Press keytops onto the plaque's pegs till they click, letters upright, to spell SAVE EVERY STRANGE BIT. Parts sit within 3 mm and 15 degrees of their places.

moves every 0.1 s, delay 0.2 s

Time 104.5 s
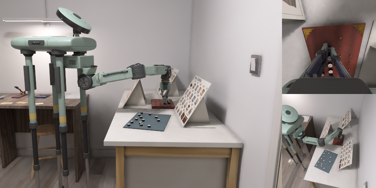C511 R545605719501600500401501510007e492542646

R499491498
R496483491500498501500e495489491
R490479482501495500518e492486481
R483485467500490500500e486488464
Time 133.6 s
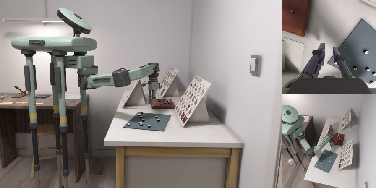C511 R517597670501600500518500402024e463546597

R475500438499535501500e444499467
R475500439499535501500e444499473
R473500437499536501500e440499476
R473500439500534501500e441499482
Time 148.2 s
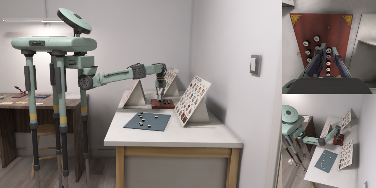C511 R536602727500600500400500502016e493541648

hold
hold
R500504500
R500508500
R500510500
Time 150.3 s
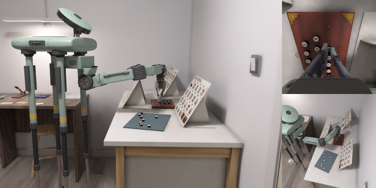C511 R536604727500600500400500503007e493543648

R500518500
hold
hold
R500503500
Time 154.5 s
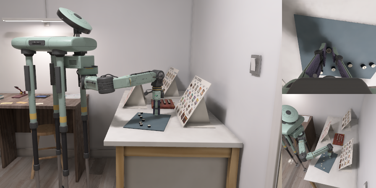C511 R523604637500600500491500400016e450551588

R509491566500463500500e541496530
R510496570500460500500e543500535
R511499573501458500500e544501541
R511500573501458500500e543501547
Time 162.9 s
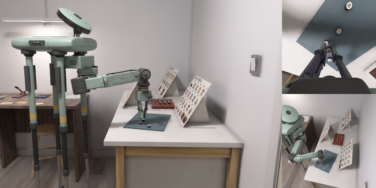C511 R502600606500600500583500556016e418553577

R520499565500471500500e548499513
R520500565501471500500e550500517
R520500566501470500500e551499521
R520500565501470500500e552500526
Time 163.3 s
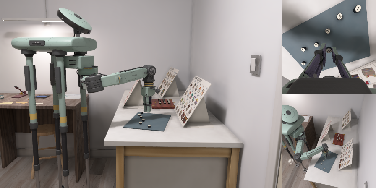C511 R511598634500600499552501585016e439551582

R520500566501470500500e551498530
R520501566500471500500
R521501567500470499500
R521500567501470499500e547500544
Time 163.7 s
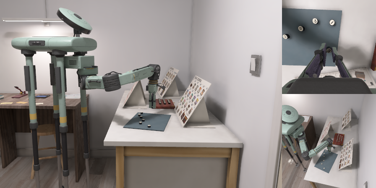C511 R521599665499600499505501600016e461551595

R520501564501471499500e541499545
R520501564501471499500e539499550
R519504561501472499500e533501549
R517505556501475499500
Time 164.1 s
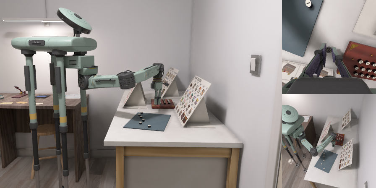C511 R529599689499600500468500595016e480550615

R514506543500480499500
R511505532500485499500
R507504518501492500500
R504502509501496500500
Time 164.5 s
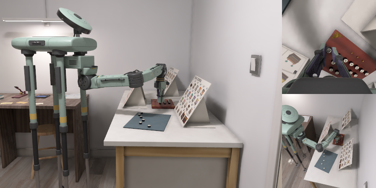C511 R535601708500600499440500580016e489552632

hold
hold
hold
hold
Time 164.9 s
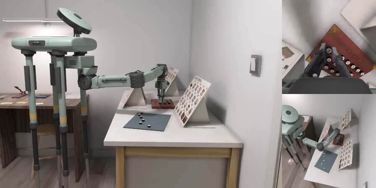C511 R536602711500600500438500578016e490553634

hold
R500506500
R500511500e500503499
R500513500500499500500e500503499
R500510500500499500510
R500505500500500500505
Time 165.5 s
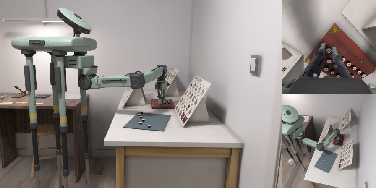C511 R536606711500600500437500578016e490554633

R500500500
R500494500
R500490500500500500487
R500491500
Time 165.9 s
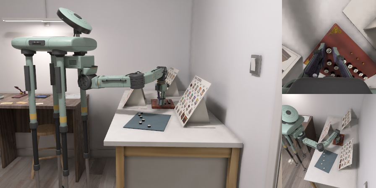C511 R536605711500600500437500578020e490554633

R500496500
R500500500
R500502500
hold
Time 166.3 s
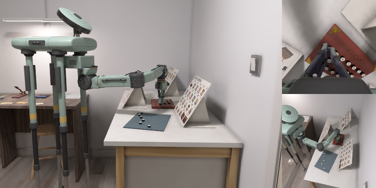C511 R536603711500600500437500578007e490553634

R500504500
R500512500
R500519500
R500518500
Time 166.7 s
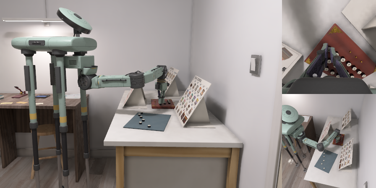C511 R536605711500600500437500578006e490554634

R500518500
hold
hold
R500503500e499496499
R500490498
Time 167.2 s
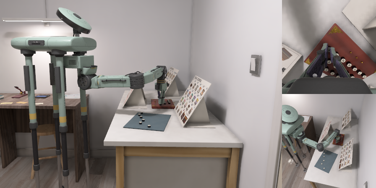C511 R536605711501600500437500578006e490555633

R497482492500502500500
R492480484500506500518
R485486471500511500500
R481493460500514500500e480496460
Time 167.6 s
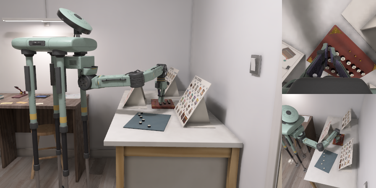C511 R535599707500600500440500580007e489551631

R477497450500517500500e472497451
R474498445500519501500e468500451
R473499444500519501500e463502451
R473500443500520501500e459502453
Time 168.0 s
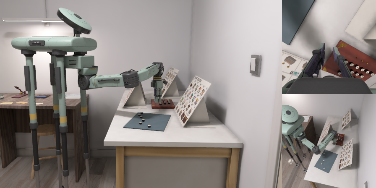C511 R523597685501600500464500593024e478550612

R473501443500520501500e456502457
R472501442500520501500e452504459
R472504442500520501500e449505463
R473507442499520501500e446506466
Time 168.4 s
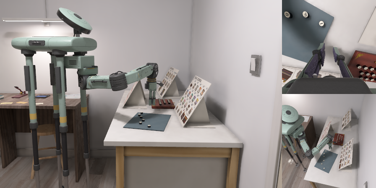C511 R512597662501600501492499600024e459552593

R475512446499519501500e449508473
R477514452499517501500e452510478
R481515460500514501500e459510484
R486512471500510500500e469506490
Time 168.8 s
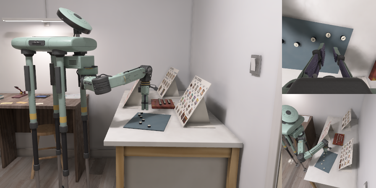C511 R502602642500600500516500599025e437555581

R492509483499506500500e483505495
R496504492e493503498
R499502497500501501500e499500500
hold
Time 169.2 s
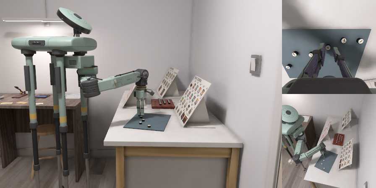C511 R498605634500600500526500597024e428558579

hold
hold
hold
R500505500
R500510500
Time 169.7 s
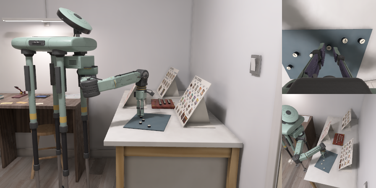C511 R498606634500600500526500597025e428557579

R501512500
R501511500500500499489
R500507501
hold
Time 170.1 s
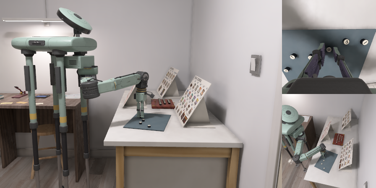C511 R498610634500600500526500597024e427560578

hold
R500498500500500500492
R500492500500500500492
R501485501500501500492
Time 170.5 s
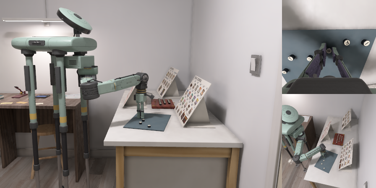C511 R498610634500600500526500597016e427560578

R505480508500503500500
R510479519500507501500e522482507
R517482534499512501500
R523486547500517500500
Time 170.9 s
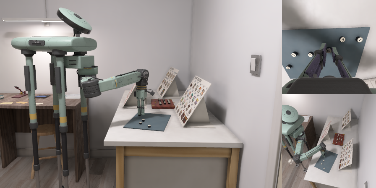C511 R500603637500600500531500595016e432556580

R527492558500521499500e555484528
R527497564500523499500e557486534
R526499568500524500500e557488540
R524500568501524500500e552489544
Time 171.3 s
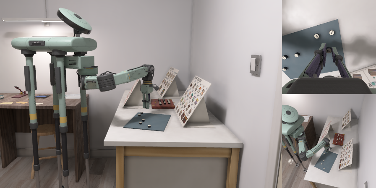C511 R511599660500600499557501582016e455549591

R522501569501524499500e547491547
R519500570501525499500e543492551
R516500570500525499500e539494554
R515500570500524499500e535495558
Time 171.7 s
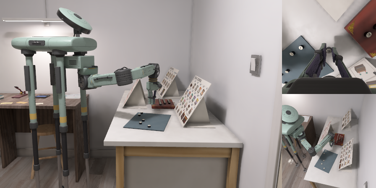C511 R521599689499600500582501557016e476544611

R512501572501524499500e530494561
R510502572501524499500e525496562
R507504569501523499500e520499561
R505506563500521499500e514501557
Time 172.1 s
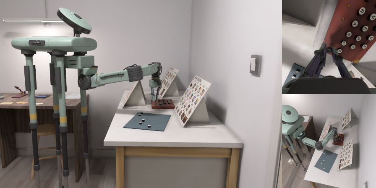C511 R526599719499600499597501526016e490542637

R503507550501517499500e509502546
R501506537501513499500
R501504521501508499500
R501503510
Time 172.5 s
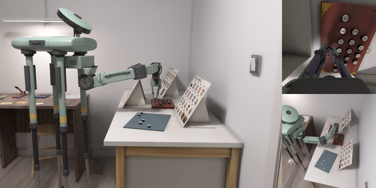C511 R528601741500600500600500501016e495542657

R501502502500501500500
R500501500
hold
R500500500
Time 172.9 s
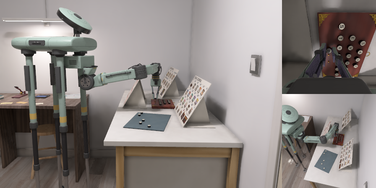C511 R528602744500600500600500497016e495543660

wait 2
R500505500
R499510500500501500500
R499512500
R500510500500501500510
R500505500500500500505
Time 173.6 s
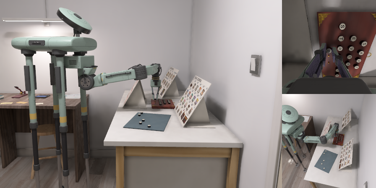C511 R528605744500600500600500497016e495545660

R500500500
R500493500
R500489500500500500487
R500491500e499494501
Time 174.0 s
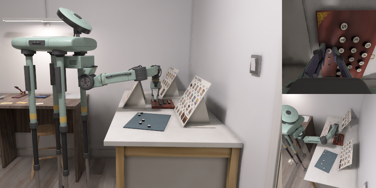C511 R528606744500600500600500497021e495545660

R500496500e499495500
R500500500e499497499
R500501500
R500502500
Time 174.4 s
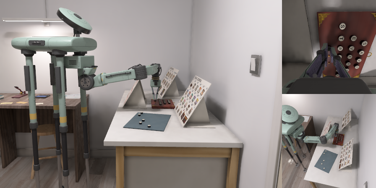C511 R528603744500600500600500497007e495543660

R500504500
R500512500
R500518500
R500517500
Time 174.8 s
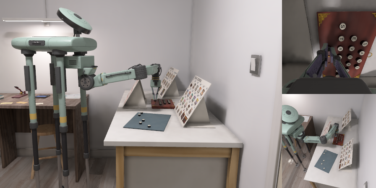C511 R528604744500600500600500497007e495544660

R500517500
hold
hold
R500503500
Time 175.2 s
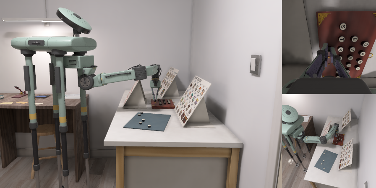C511 R528605744501600500600499496007e495545660

R501490498500501501500
R502482492500503500500e497489492
R504479482500505500518e496486485
R507487467500510500500e495490473
R509493455500514500500e493493462
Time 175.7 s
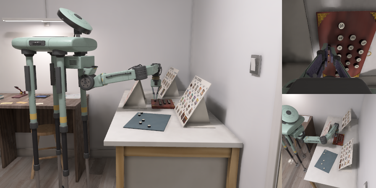C511 R528600742500600500600500494007e494541657

R507496445500517500500e489494453
R504497442500518500500e486494452
R500500442500519501500e483496452
R495501443500519501500e480497453
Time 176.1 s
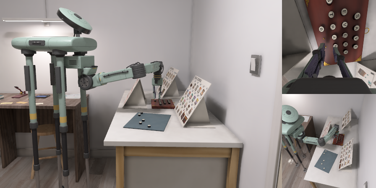C511 R531597719501600500595499470025e490539638

R489501445500519501500e476496453
R485500447499519500500e473495455
R481499449499519500500e470494457
R476500450500519501500e466495457
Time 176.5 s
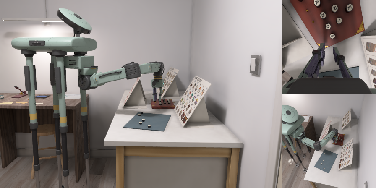C511 R527597695501600500583500445025e479537618

R471504451500519501500e462496458
R467508453499519501500e459498460
R464512457499518501500e458500464
R464515462500516501500e458501468
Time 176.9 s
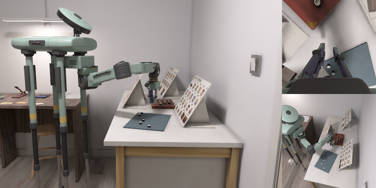C511 R516598677501600500567500426025e463536600

R468515470500513501500
R475513479500510501500
R486508488499506500500
R493504494
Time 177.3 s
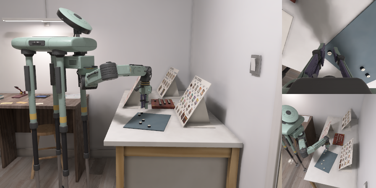C511 R501604662500600501548500412025e447537589

R497501498500501501500
hold
R501500500
hold
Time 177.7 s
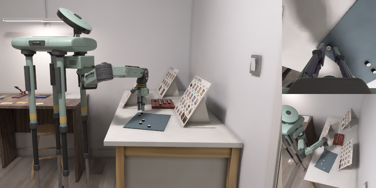C511 R499605660500600500546500411025e445537588

hold
hold
R500505500500499500500
R500510501
R500513501
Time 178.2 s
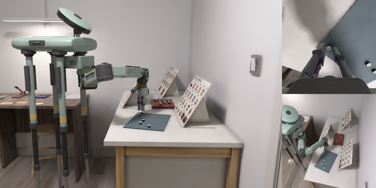C511 R499606660500600500546500411025e446537588

R500511500500500500489
R500506500
hold
hold
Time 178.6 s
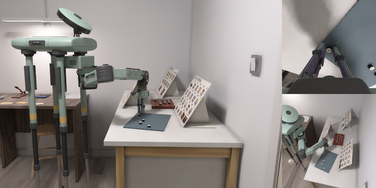C511 R499610661500600500546500411023e446540588

R500499500500500500491
R500492500500500500491
R501485501500500500492
R507480505500497500500e505488506
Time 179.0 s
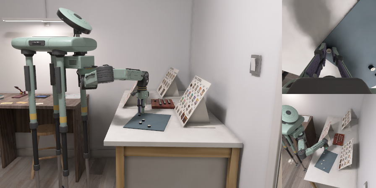C511 R499610661500600500546500411017e446539588

R516479511500494500500
R528482522500489500500
R538486532500484500500
R541492540499480500500e547501536
